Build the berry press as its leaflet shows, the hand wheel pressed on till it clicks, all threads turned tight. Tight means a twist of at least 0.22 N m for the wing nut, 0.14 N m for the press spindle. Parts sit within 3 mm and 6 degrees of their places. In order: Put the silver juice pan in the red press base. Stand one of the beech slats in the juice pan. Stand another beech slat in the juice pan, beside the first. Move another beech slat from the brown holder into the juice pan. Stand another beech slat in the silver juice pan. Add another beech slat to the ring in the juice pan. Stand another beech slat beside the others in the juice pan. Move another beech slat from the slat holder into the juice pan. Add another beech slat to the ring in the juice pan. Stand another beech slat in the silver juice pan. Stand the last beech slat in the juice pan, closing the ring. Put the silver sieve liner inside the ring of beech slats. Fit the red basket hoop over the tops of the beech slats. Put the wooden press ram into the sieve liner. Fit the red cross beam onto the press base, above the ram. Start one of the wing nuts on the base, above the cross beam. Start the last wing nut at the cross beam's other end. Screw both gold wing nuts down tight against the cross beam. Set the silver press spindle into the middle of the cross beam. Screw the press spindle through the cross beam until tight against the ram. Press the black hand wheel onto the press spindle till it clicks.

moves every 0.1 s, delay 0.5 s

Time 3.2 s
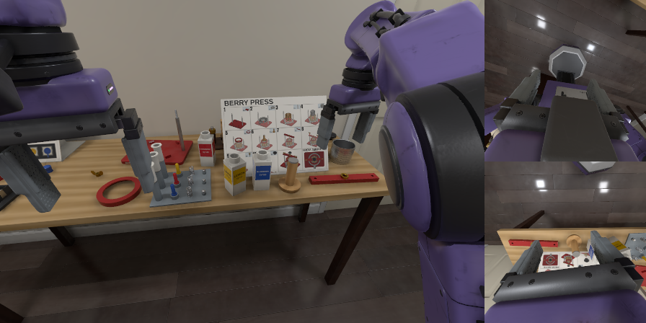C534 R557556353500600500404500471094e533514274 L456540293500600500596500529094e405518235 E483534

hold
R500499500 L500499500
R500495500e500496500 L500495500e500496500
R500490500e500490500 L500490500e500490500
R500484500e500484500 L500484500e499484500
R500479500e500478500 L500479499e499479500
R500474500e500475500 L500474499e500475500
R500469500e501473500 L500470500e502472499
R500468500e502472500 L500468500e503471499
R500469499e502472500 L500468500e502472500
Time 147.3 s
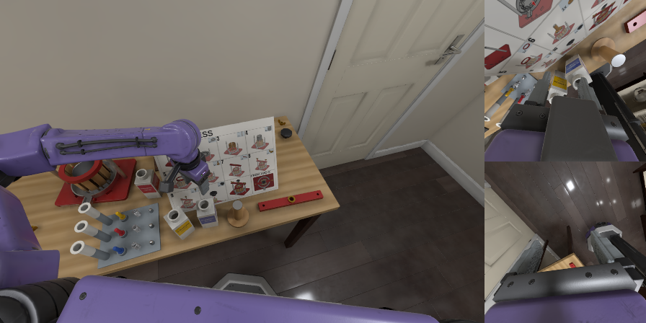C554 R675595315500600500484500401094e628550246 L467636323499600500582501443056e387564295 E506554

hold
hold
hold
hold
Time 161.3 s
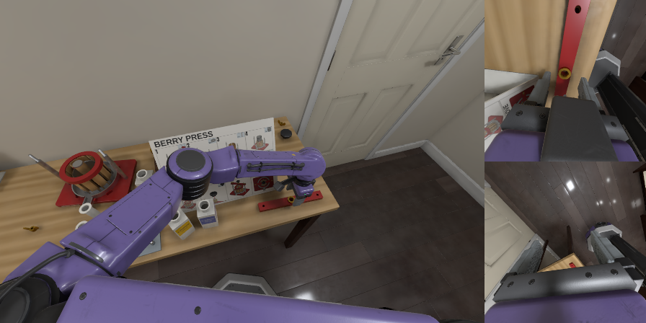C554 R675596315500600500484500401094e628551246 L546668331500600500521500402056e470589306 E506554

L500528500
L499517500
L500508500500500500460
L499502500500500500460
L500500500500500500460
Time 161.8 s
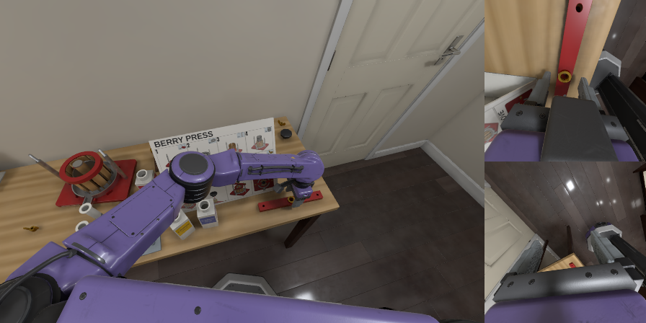C554 R675596315500600500484500401094e628551246 L546673331500600500521500402056e471591305 E506554

L500500500500500500469
hold
hold
L499490500e493498504
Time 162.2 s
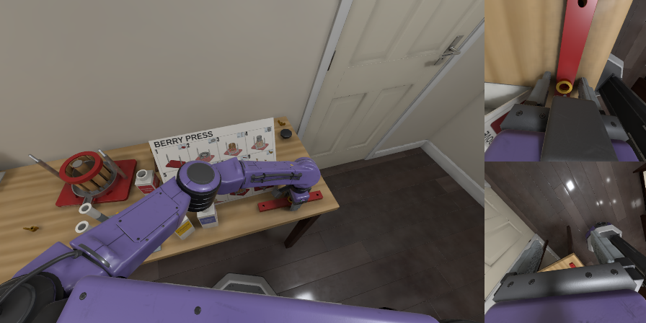C554 R675596315500600500484500401094e628551246 L546680331500600500521500402055e473595302 E506554

L497473500
L491452501
L481435503
L468426504e454457529
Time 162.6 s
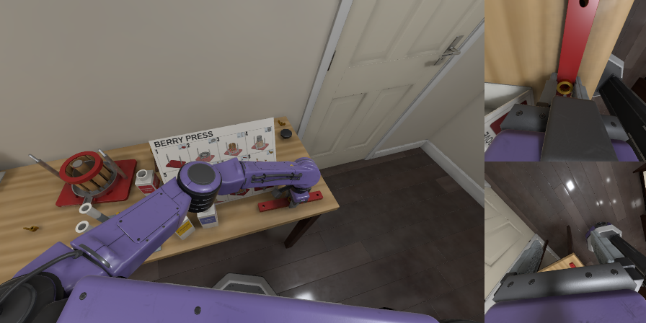C554 R675596315500600500484500401094e628551246 L546680331500600500521500402032e474595302 E506554

L456426505500501500500
L446432506
L438439507e432461515
L432446507499501500500e429466507
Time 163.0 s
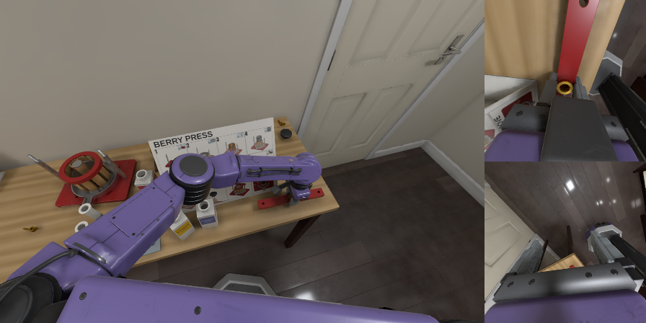C554 R675596315499600500484500401094e627551246 L545672331500600500521500402032e470592305 E506554

L428451507e429473501
L425456508e428476494
L423459509500501501500e427478487
L421463509500502501500e428483481
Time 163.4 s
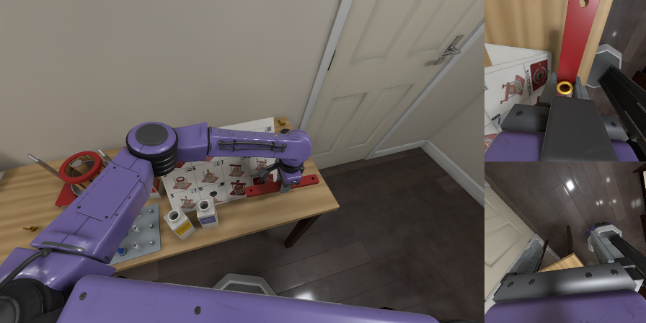C554 R675595315499600500484500401094e628550246 L531649333500600500520500402032e453577314 E506554

L420466508
L420469508
L419472508e437491465
L418474509500501500500e442497462
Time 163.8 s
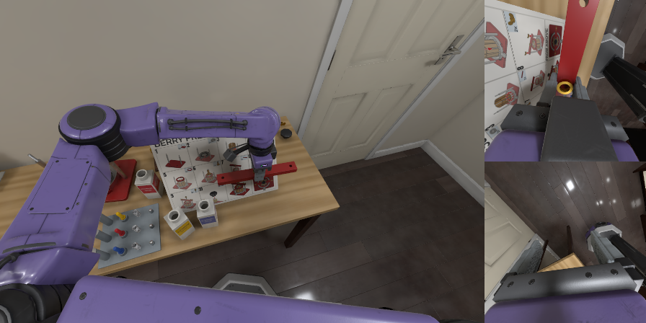C554 R675595315499600500484500401094e628551246 L508633335501600500519500402032e430568315 E506554

L417475509e446502459
L417476509500501500500
L417477509500501501500
L417478509
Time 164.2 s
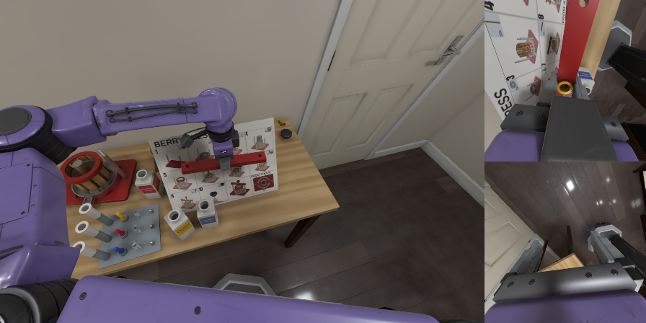C554 R675596315499600500484500401094e628551246 L482623338500600500517500402032e406563308 E506554

L417479509500501501500
L416480509e473508461
L415481509500501500500e478511465
L415483509e482510468
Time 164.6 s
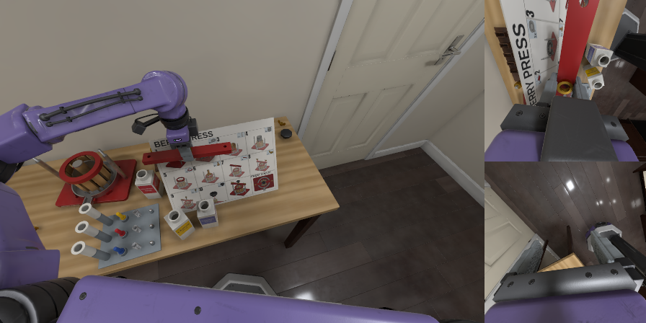C554 R675596315499600500484500401094e628551246 L455615341501600500516500401032e388562295 E506554

L415485509500501500500
L415487509500501501500
L415489509500501501500
L414493508500501501500
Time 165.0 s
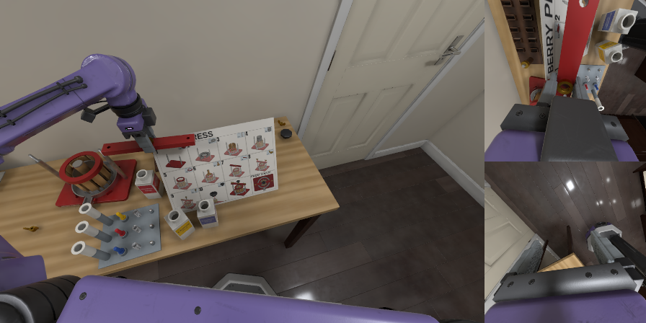C554 R675596315500600500484500401094e628551246 L427609345500600500515500401032e376563281 E506554

L414497508
L415504508500501501500
L416512509
L422524508
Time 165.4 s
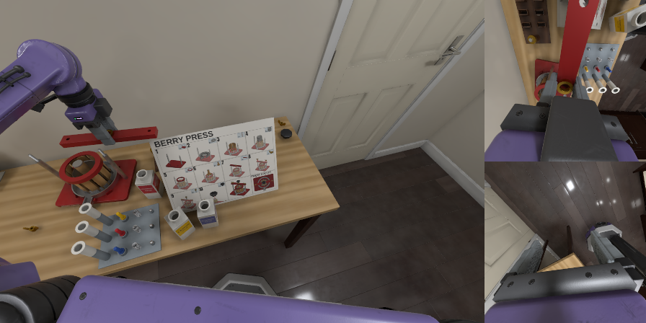C554 R675595315500600500484500401094e628551246 L400605348501600500513500401032e371566272 E506554

L432539507501501501500
L449546504
L467546502
L483534500
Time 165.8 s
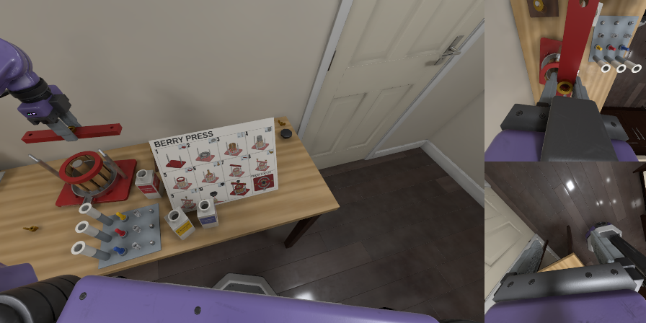C554 R675595315500600500484500401094e628551246 L372605351500600499512499401032e370567269 E506554

L494519500
hold
hold
hold
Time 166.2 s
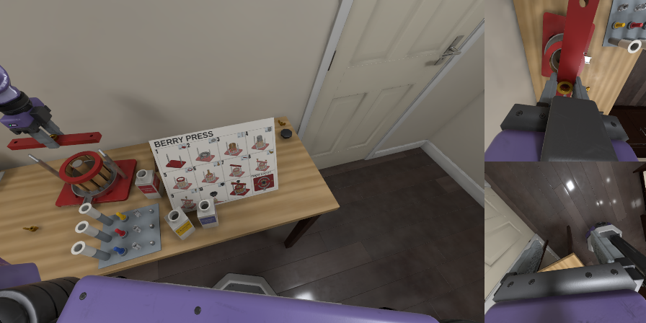C554 R675595315500600500484500401094e628551246 L351618353501600499511499401032e371568272 E506554

hold
hold
hold
L501497499
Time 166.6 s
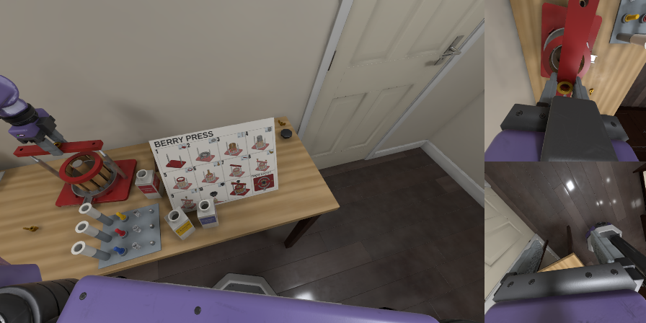C554 R675595315500600500484500401094e628551246 L348626353500600500511500401032e371570273 E506554

hold
hold
L501497499
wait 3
L501499499
L501501499500501500500
L501503499
L501503500
L500502499
hold
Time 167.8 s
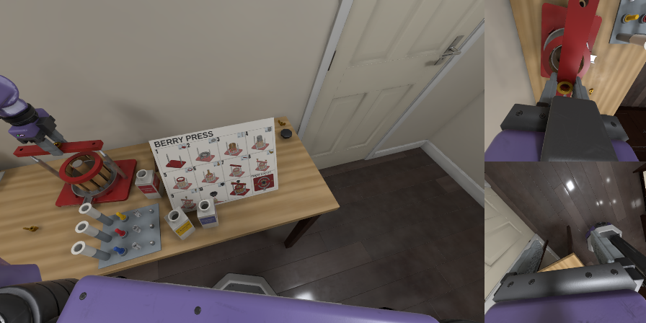C554 R675595315500600500484500401094e628551246 L348625353500600500511500401032e371570272 E506554

L500499498
L501499498
L502499498
L502499499
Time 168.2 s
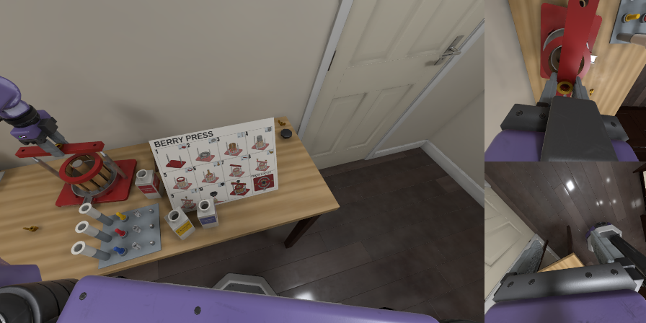C554 R675595315500600500484500401094e628551246 L348627353500600500510500400032e371570272 E506554

L502499500
L501500501
L500501500
L500501500
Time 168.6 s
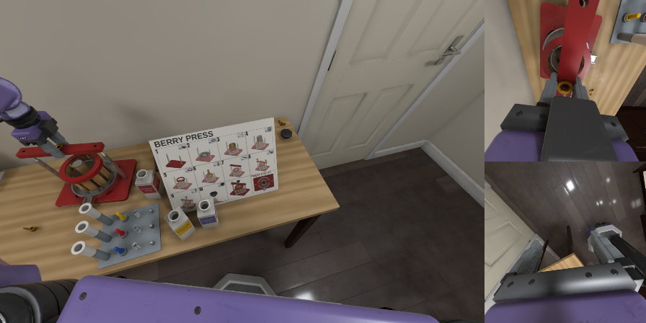C554 R675595315500600500484500401094e628551246 L348628353500600500510500400032e371570272 E506554

L500500499
hold
hold
hold
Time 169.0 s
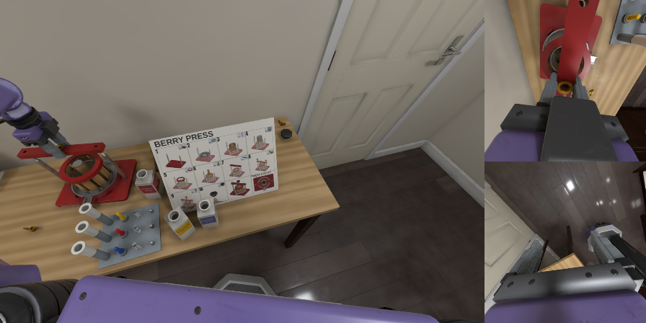C554 R675595315500600500484500401094e628551246 L348628353500600500510500400032e371570272 E506554

L501507499
L501515499
Re500500500 L500520499e501508502
L500518499
hold
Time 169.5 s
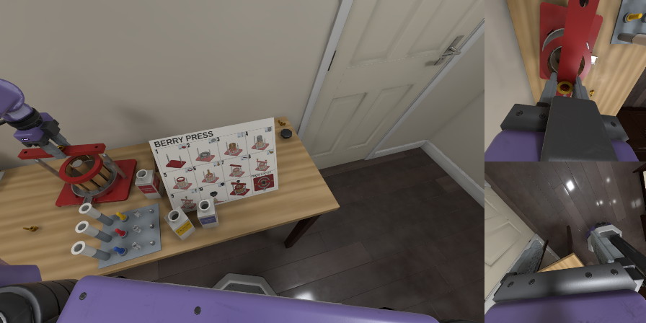C554 R675595315500600500484500401094e628551246 L348629353500600500510500400032e371570272 E506554

L500505499500500500514
hold
hold
hold
